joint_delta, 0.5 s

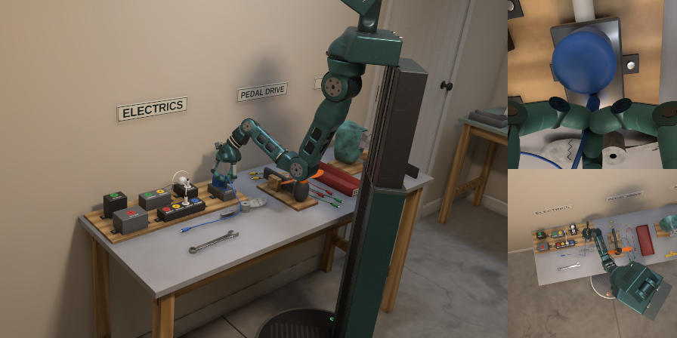R joints 37 11 103 29 -82 144, 441 -190 881, 4 6 -100, -100 -8 -4, 1, tips 0 -10 137, 5 3 134, -10 6 138. Torso joints 728. Base. Camera 355 1662 1773, -1 -91 -41, -100 -3 9

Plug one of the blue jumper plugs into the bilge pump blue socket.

R483499503457503498499t500510494i493496494m513492490 B500500500
